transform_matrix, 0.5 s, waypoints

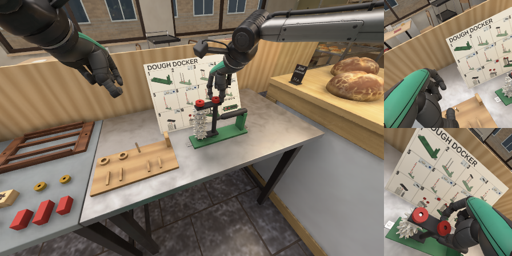R 653 15 189, 0 1 -100, 91 41 0, 5, tips 3 33 124, 29 63 125, 7 44 69, -10 42 62, -21 41 57. L 496 243 281, 13 -23 -96, -87 -50 0, 25, tips 16 -19 106, 16 -75 108, 7 -44 74, -10 -40 66, -21 -40 59. Base. Head 10 24. Camera 213 16 418, 75 16 -64, 17 -98 -5
right matrix: -0.414 0.910 -0.005 0.653 0.910 0.414 0.008 0.015 0.009 -0.001 -1.000 0.189; gripper: 0.005; thumb: 0.003 0.033 0.124; index: 0.029 0.063 0.125; middle: 0.007 0.044 0.069; ring: -0.010 0.042 0.062; little: -0.021 0.041 0.057
left matrix: 0.482 -0.866 0.132 0.496 -0.836 -0.500 -0.227 0.243 0.262 0.000 -0.965 0.281; gripper: 0.025; thumb: 0.016 -0.019 0.106; index: 0.016 -0.075 0.108; middle: 0.007 -0.044 0.074; ring: -0.010 -0.040 0.066; little: -0.021 -0.040 0.059
base: 0.000 0.000 0.000
head: 0.174 0.418

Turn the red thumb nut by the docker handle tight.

right matrix: -0.412 0.911 -0.005 0.653 0.911 0.412 0.009 0.015 0.010 -0.001 -1.000 0.189; gripper: 0.012; thumb: 0.000 0.028 0.124; index: 0.030 0.068 0.125; little: -0.021 0.041 0.056
left matrix: 0.482 -0.866 0.132 0.496 -0.836 -0.500 -0.227 0.243 0.262 -0.001 -0.965 0.281; little: -0.022 -0.040 0.058
head: 0.172 0.419
